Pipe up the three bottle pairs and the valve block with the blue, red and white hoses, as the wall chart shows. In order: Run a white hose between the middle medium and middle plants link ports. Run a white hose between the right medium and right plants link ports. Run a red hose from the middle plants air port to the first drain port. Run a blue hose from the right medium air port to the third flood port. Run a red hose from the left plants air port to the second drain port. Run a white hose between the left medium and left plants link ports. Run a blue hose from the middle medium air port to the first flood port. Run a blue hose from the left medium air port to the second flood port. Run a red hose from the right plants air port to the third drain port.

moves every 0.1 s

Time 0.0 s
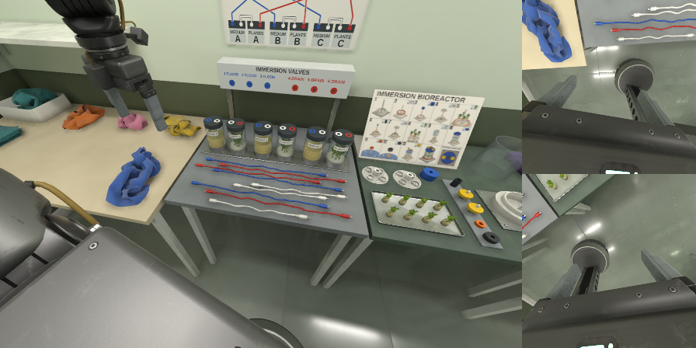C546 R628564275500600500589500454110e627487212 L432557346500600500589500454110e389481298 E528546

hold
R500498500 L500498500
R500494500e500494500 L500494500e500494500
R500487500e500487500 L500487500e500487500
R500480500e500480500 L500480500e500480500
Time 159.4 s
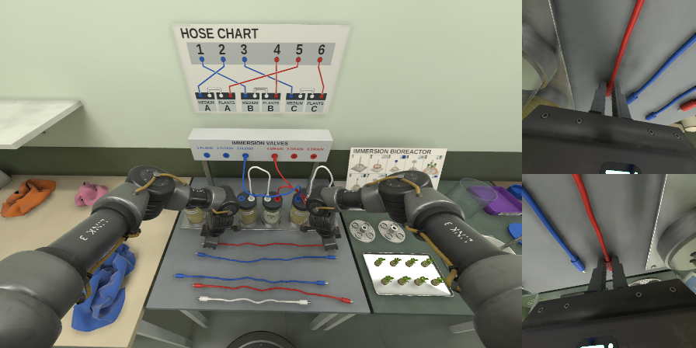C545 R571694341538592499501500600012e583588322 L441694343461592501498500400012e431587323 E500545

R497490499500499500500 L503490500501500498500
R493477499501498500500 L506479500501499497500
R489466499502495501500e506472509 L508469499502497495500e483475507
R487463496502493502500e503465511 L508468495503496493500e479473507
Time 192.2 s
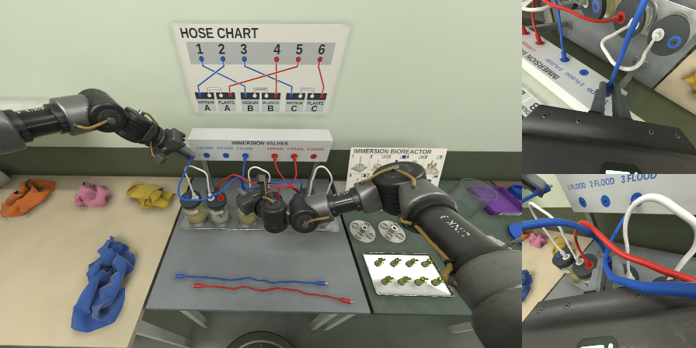C545 R479637370451539578584500554012e577584324 L435616388544581538412547501012e374543308 E500545

R493512511e489507499 L519535504
R494516508e490509498 L515528508
R497517506e492509498 L509519511
R498515503 L505510511
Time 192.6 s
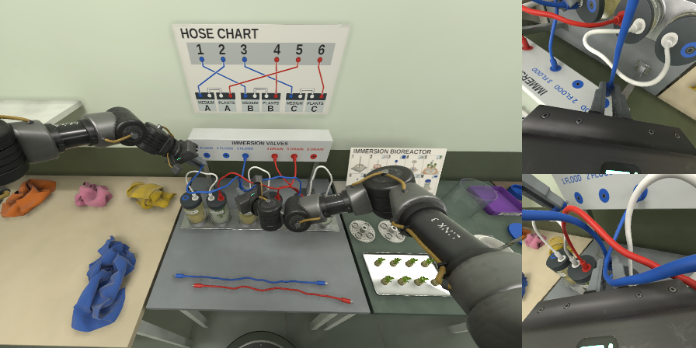C545 R477642373451538578585500553012e573587324 L441627391544581538412547500012e380550313 E500545

R500509501 L502503507
hold
hold
L500500499
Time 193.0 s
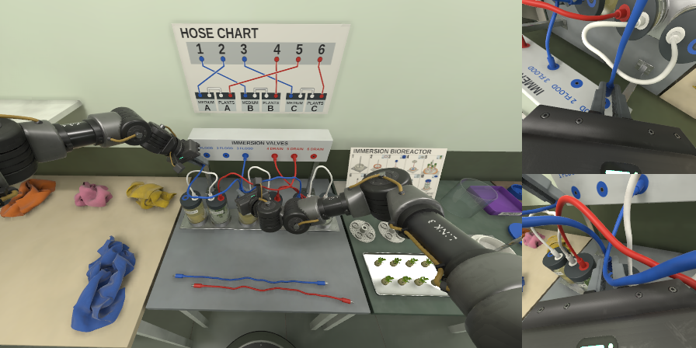C545 R477644374451538578585500553012e572588324 L441627393544581538412547501012e382550314 E500545

hold
hold
hold
hold
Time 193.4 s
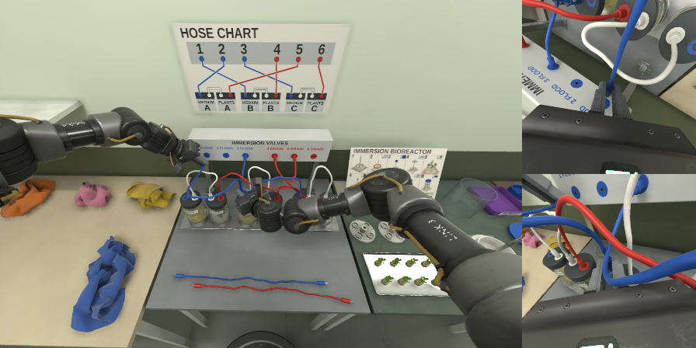C545 R477644374451539578585500553012e573588323 L441627393544581538412547500012e382550314 E500545

L500500499
R499502500 L500500501
R499506499 L499500507
R499509499 L499501512
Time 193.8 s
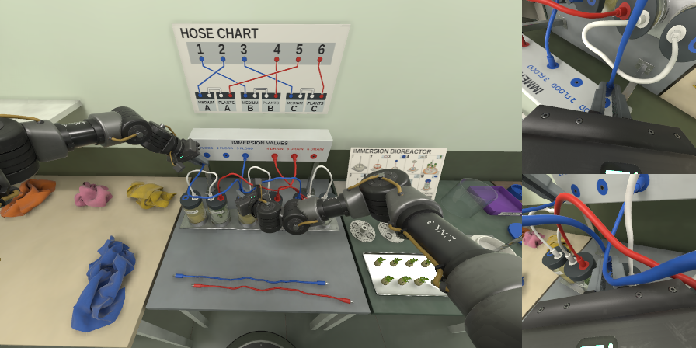C545 R477646373451539578585500553012e572589323 L441627394544581538412547500012e382551315 E500545

R500510499 L500501513
R500510500 L501501511
R501509500 L501499509
R500508500 L501499508
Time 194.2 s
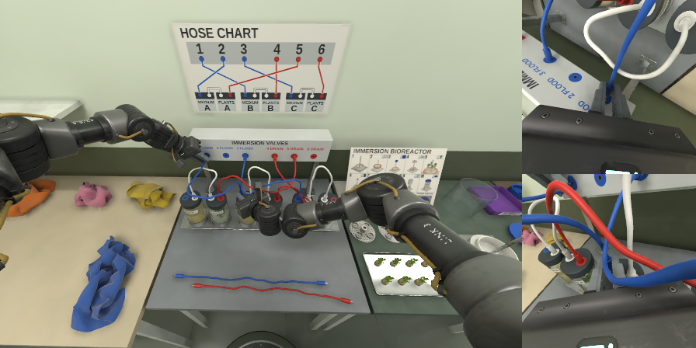C545 R477649373451539578585500553012e571591322 L441627398544581538412547500012e386551317 E500545

R500507500499500500500 L501499507
R499508500 L499500508
R500508500499500499500e497501500 L500501508501500500500
R500509500e497500500 L500501509
